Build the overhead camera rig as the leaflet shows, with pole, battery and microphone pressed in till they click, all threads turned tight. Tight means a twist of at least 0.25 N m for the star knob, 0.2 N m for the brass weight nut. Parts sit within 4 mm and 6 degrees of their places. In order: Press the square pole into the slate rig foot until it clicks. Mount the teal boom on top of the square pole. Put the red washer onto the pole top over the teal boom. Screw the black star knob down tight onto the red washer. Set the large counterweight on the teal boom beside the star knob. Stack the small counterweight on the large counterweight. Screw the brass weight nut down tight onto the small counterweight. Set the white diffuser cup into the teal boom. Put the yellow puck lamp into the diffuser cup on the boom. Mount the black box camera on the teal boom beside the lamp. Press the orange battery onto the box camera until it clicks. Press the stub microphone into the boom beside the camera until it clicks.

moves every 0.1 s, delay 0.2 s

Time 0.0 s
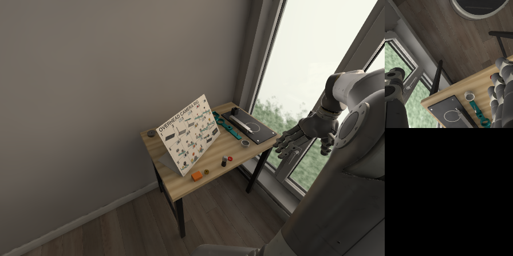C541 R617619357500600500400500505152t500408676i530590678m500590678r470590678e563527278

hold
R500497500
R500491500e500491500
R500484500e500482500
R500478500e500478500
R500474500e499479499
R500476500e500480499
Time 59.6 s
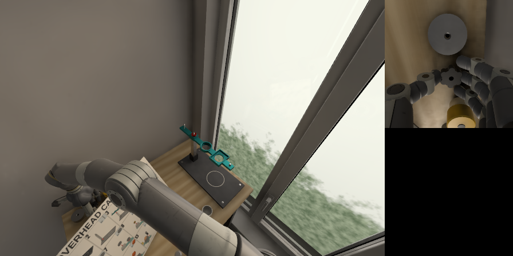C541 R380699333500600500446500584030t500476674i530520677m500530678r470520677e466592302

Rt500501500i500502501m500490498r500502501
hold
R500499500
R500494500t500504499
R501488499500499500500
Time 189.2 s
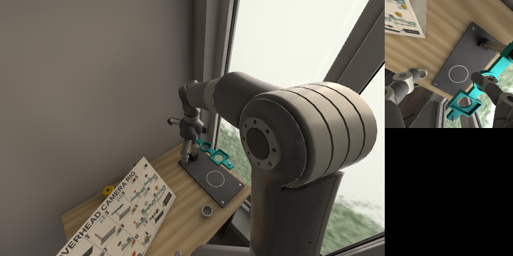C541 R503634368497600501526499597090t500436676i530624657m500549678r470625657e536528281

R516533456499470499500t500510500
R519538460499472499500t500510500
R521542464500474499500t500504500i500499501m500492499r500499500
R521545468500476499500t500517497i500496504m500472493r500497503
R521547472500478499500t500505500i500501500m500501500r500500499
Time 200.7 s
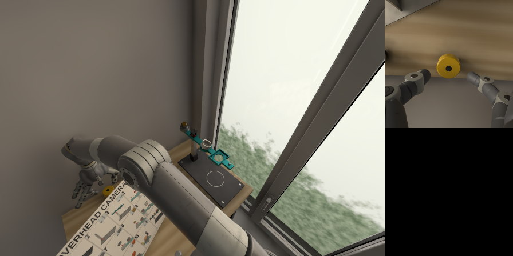C541 R395681349500600500426500433065t500455675i530623659m500543678r470624657e477578307

R500522501
R499521500
R500517500
R500512500
R501506500
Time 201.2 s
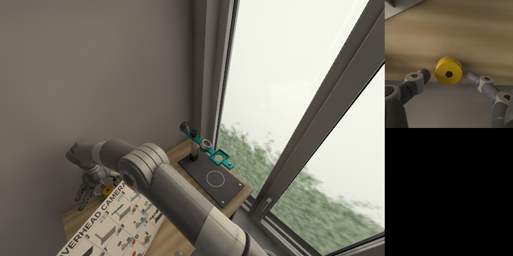C541 R394691350501600500426500433065t500455675i530623659m500543678r470624657e475583308

hold
hold
hold
Rt500504500i500502498m500496500
Rt500505500m500495500
hold
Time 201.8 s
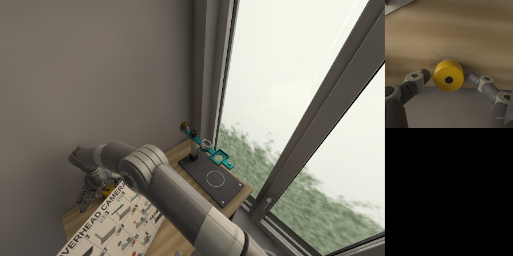C541 R394693350500600500426500433065t500455675i530623659m500543678r470624657e475584309

Rt500505500m500495500
Rt500505500m500496500
Rm500496500
Rt500505500m500496500
Rt500505500m500496500
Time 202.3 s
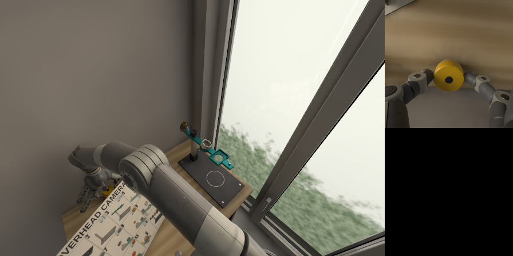C541 R394693350500600500426500433052t500461676i530622659m500537678r470624657e475584309

R500500500t500502500
Rt500509498i500499500m500485496r500495504
Rt500516496i500496503m500474492r500493506
Rt500519494i500493506m500471490r500492506
R500498500t500520494i500494505m500471490r500492506
R501490500i500495503r500492506
R503479501i500495503r500492505
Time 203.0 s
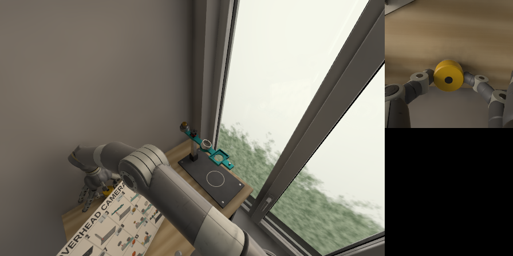C541 R394693350500600500426500433046t500465675i530614666m500533677r470617663e475584309

R510466502i500497502m500470491r500492505
R517456504500501501500r500492505
R526453507r500492505
R533454511500502500500r500492504e525463494
R536457515500502499500r500492504
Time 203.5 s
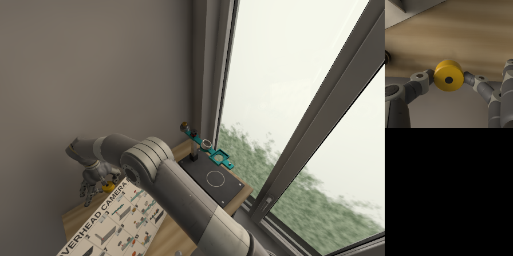C541 R400677351499600500425500434045t500465675i530605672m500533678r470606670e483569307

R536459519499502499500r500493504
R537462524499502499500
R537463528500503499500
R536464529500503499500
R537466529500503499500
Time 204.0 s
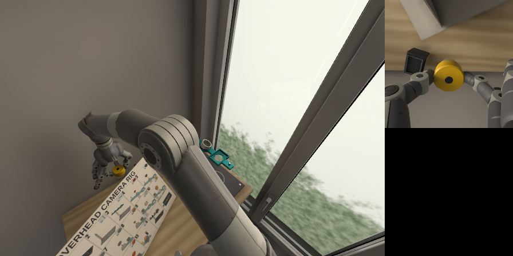C541 R419655361499600500423500436045t500465675i530606672m500533678r470596676e497555306

R540468529500503499500
R542469527499503500500
R544471523499503500500
R547474520500503499500
R549476516500503499500
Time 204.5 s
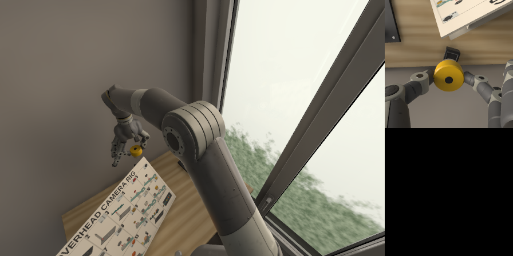C541 R441636377499600500419499441045t500465675i530606672m500533678r470595676e510548307

R552479514
R554482513500502500500
R555485510500502499500
R556488508500502499500
R556491507500502499500
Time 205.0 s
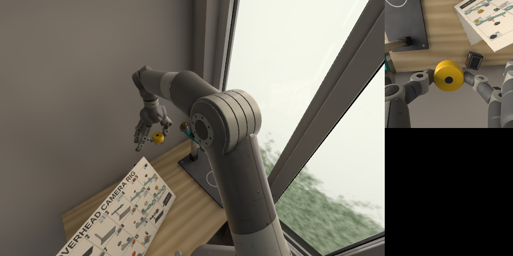C541 R469625386499600500417500444045t500465675i530606672m500533678r470595676e524539303

R557494507
R557497506500502500500
R557502505
R556507504
R550514503500501499500
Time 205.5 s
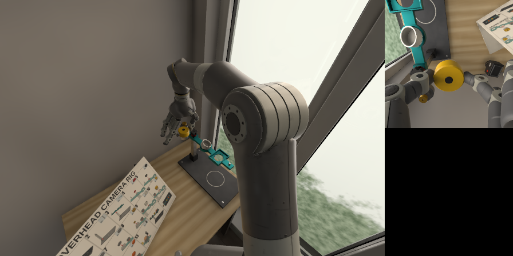C541 R497622390500600501415500447045t500465675i530606672m500533678r470595676e534535299

R542521502e507499501
R527523501e502501504
R511521500
R502512500
R500504500
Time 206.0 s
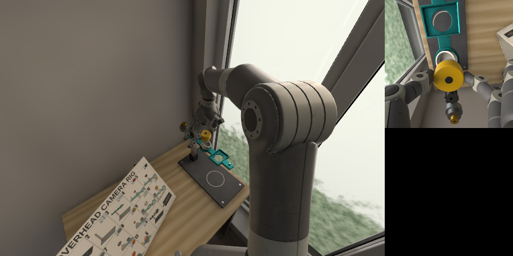C541 R522632391500600500415500448045t500465675i530606672m500533678r470595676e540534299

hold
hold
hold
R501501500499500500500
R501503500498500501500
R501504500
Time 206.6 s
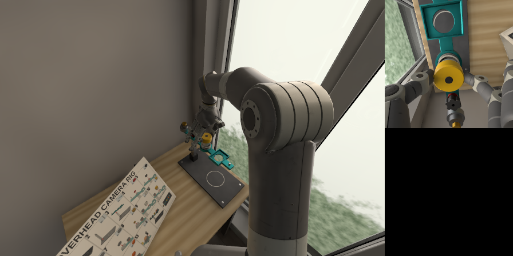C541 R522634392500600500415500448045t500465675i530606672m500533678r470595676e540534299

R500504500
R500504499
R500505500
R501505500
R501504500
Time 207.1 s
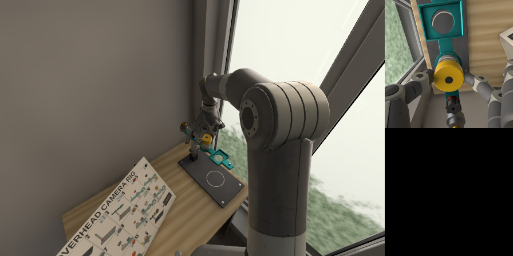C541 R522636391499600499415499448045t500465675i530606672m500533678r470595676e540535301

R500504500
R500504500
R500504500
R500504500
R500505500
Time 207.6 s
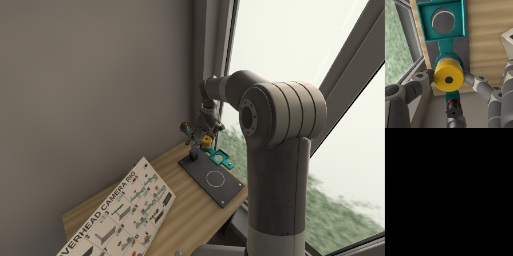C541 R523639392500600499415499448045t500465675i530606672m500533678r470595676e540536302

R500504499
R500502499
hold
hold
Rt500510498i500501499m500484496
Rt500499500i500501500m500499500
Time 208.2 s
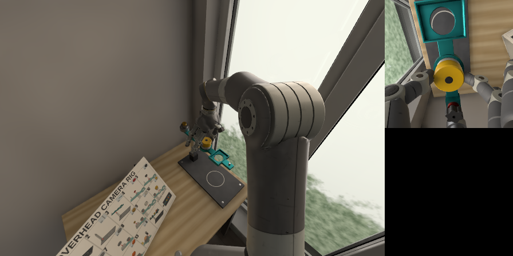C541 R523641391499600499415499448046t500465675i530605672m500533678r470595676e540536302

Rt500498500m500501500
R500499500t500497500i500502499m500502500
R500490501t500497500m500503500
R498480502500501500500t500492500i500506496m500508500r500508496
R490469506501502500500t500484500i500511492m500516500r500517491
R480463513502502500500t500485500i500509493m500515500r500517490
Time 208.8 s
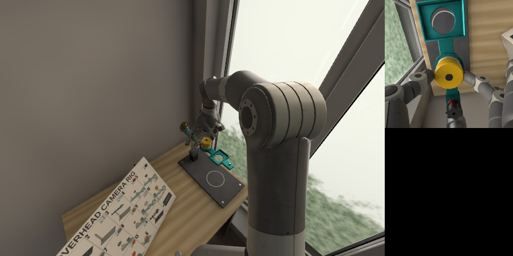C541 R522638392499600499414499448052t500461676i530607671m500537678r470595676e540536301

R467469520503502501500i500509493r500516490
R456482523504501501500i500509492r500511491
R449497521504499501500i500508493r500512491
R446508516504497501500i500506495
R446516509504495501500
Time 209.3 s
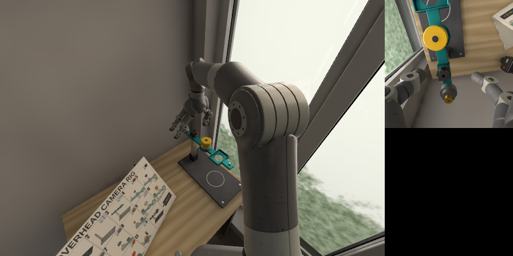C541 R506624401498600504413500451083t500446676i530620661m500552678r470617663e536537304

R447521503503494501500r500502498
R448525497503494501500
R448527493503493501500r500501499
R448527489502492501500
R450527487502492501500
